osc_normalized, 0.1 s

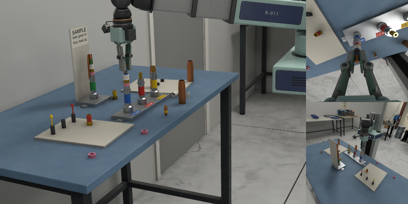R 609 366 1018, 0 0 -100, -34 -94 0, 11. Camera -205 1782 1388, 43 -85 -29, -90 -44 -5

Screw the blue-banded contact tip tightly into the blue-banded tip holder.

[0.000, 0.000, 0.000, 0.000, 0.000, -0.327, 1.00]
